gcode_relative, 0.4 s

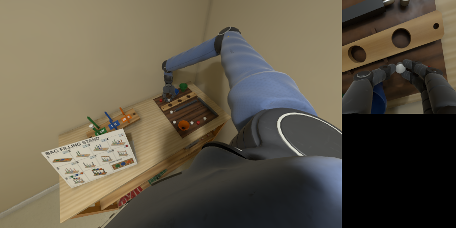R 821 -451 34, -1 0 -100, 37 93 -1, 13, tips 0 -18 175, 15 18 178, -15 17 178. Base. Head -31 53. Camera 122 -47 866, 51 -31 -80, -52 -85 0

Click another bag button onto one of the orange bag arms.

G91 G1 X3.0 Y16.8 Z31.5 A0.0 B0.1 C0.5 S0.0
M100 (thumb) 0.0 2.2 -1.4
M100 (index) 0.0 -2.5 -1.2
M100 (middle) 0.0 -1.2 -0.4
